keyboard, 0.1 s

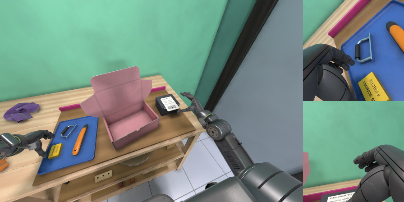R 154 371 399, -77 38 51, 25 -55 79, 81, tips 13 -10 103, 18 89 104, 3 90 105, -11 90 102, -24 88 86. L -448 445 206, 0 100 0, 34 0 -94, 74, tips 13 4 104, 18 -83 105, 3 -82 105, -10 -83 102, -24 -83 88. Base. Camera 525, 0 67 74, 100 0 0

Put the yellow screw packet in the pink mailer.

L> f7
